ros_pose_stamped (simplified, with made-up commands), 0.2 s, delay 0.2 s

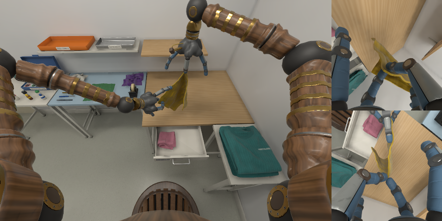R 736 -118 1238, 3 2 -100, 97 -23 3, 0, tips 0 -10 174, 115 0 177, 2 9 173, -116 0 177. L 662 30 1042, 58 -59 -57, 76 63 12, 0, tips 0 10 175, 124 0 174, 0 -9 174, -116 0 177. Base. Head 0 52. Camera 114 0 1659, 61 0 -79, 0 -100 0
right_pose: {position: {x: 0.7357, y: -0.1180, z: 1.2376}, orientation: {x: 0.785, y: 0.619, z: 0.018, w: 0.003}}
right_gripper: {position: 0.0000}
right_thumb: {thumb_x: 0.0000, thumb_y: -0.0104, thumb_z: 0.1745}
right_index: {index_x: 0.1150, index_y: 0.0000, index_z: 0.1767}
right_middle: {middle_x: 0.0016, middle_y: 0.0086, middle_z: 0.1734}
right_ring: {ring_x: -0.1155, ring_y: 0.0000, ring_z: 0.1773}
left_pose: {position: {x: 0.6623, y: 0.0298, z: 1.0422}, orientation: {x: 0.402, y: 0.789, z: -0.148, w: 0.441}}
left_gripper: {position: 0.0000}
left_thumb: {thumb_x: 0.0000, thumb_y: 0.0103, thumb_z: 0.1746}
left_index: {index_x: 0.1239, index_y: -0.0001, index_z: 0.1742}
left_middle: {middle_x: -0.0003, middle_y: -0.0086, middle_z: 0.1736}
left_ring: {ring_x: -0.1161, ring_y: 0.0000, ring_z: 0.1768}
base: {forward: 0.0000, left: 0.0000, turn_left: 0.000}
head: {pan: -0.001, tilt: 0.909}

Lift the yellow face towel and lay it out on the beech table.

right_pose: {position: {x: 0.7350, y: -0.1169, z: 1.2365}, orientation: {x: 0.771, y: 0.636, z: 0.018, w: 0.007}}
right_thumb: {thumb_x: 0.0000, thumb_y: 0.0078, thumb_z: 0.1616}
right_index: {index_x: 0.1157, index_y: 0.0000, index_z: 0.1767}
right_middle: {middle_x: -0.0002, middle_y: -0.0174, middle_z: 0.1524}
right_ring: {ring_x: -0.1151, ring_y: 0.0000, ring_z: 0.1774}
left_pose: {position: {x: 0.6640, y: 0.0339, z: 1.0429}, orientation: {x: 0.408, y: 0.789, z: -0.148, w: 0.436}}
left_thumb: {thumb_x: 0.0000, thumb_y: -0.0077, thumb_z: 0.1620}
left_index: {index_x: 0.1291, index_y: -0.0001, index_z: 0.1707}
left_middle: {middle_x: -0.0002, middle_y: 0.0182, middle_z: 0.1528}
left_ring: {ring_x: -0.1157, ring_y: 0.0000, ring_z: 0.1770}
head: {pan: 0.000, tilt: 0.909}
